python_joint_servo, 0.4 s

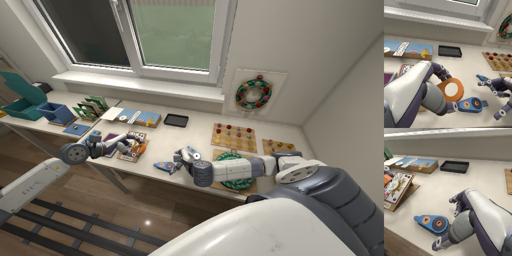R joints 20 48 -64 131 -12 -72 128, 445 -113 822, 39 54 -74, 81 -58 0, 70, tips 15 -12 123, 15 101 125, 6 44 75, -10 40 66, -22 39 60. L joints 60 42 -75 97 -86 36 -154, 537 15 902, -33 -63 -71, -89 47 0, 52, tips 15 -12 124, 24 -79 126, 7 -79 125, -10 -43 56, -22 -42 50. Torso joints 680. Base. Head -28 46. Camera 121 -38 1392, 61 -33 -72, -47 -88 0
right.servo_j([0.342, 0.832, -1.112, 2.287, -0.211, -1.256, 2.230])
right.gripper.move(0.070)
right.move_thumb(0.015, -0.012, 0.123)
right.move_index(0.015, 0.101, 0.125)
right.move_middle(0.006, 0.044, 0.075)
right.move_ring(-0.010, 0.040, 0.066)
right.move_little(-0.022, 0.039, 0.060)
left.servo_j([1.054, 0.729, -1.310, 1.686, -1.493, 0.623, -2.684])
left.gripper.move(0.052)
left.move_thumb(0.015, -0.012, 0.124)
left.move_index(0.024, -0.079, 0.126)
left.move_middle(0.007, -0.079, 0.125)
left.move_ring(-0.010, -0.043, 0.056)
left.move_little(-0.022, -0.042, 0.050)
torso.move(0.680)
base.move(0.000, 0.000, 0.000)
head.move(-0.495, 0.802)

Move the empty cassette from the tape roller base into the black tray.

right.servo_j([0.343, 0.803, -1.125, 2.246, -0.229, -1.243, 2.234])
right.gripper.move(0.058)
right.move_thumb(0.015, 0.001, 0.124)
right.move_index(0.015, 0.094, 0.126)
right.move_middle(0.006, 0.044, 0.076)
right.move_little(-0.021, 0.039, 0.060)
left.servo_j([1.055, 0.729, -1.309, 1.685, -1.491, 0.624, -2.685])
left.gripper.move(0.036)
left.move_thumb(0.016, -0.031, 0.122)
left.move_index(0.022, -0.070, 0.125)
left.move_middle(0.007, -0.070, 0.123)
left.move_little(-0.022, -0.042, 0.051)
